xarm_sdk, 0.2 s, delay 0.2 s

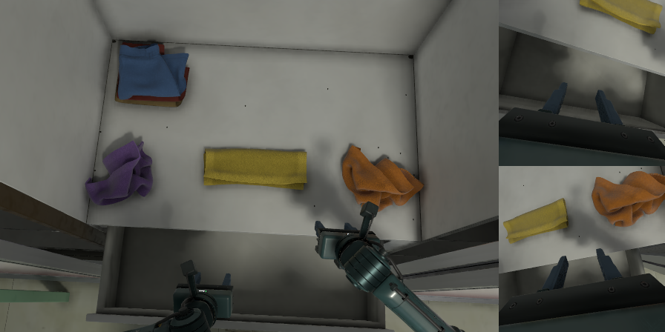R 509 -169 900, 46 12 -88, 0 -99 -13, 54. L 394 82 855, 46 -9 -88, 0 -99 10, 54. Base. Camera 353 13 1916, 27 0 -96, 4 -100 1
right.set_servo_cartesian([509.1, -169.3, 899.9, -171.6, -26.9, -3.6])
right.set_gripper_position(414)
left.set_servo_cartesian([393.7, 82.2, 855.1, 173.4, -27.2, 3.0])
left.set_gripper_position(419)
base.move(0.0, 0.0, 0.0)

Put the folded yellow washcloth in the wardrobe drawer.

right.set_servo_cartesian([522.3, -147.7, 882.0, -170.9, -27.5, -4.4])
left.set_servo_cartesian([448.3, 94.6, 854.3, 171.8, -28.1, 4.1])
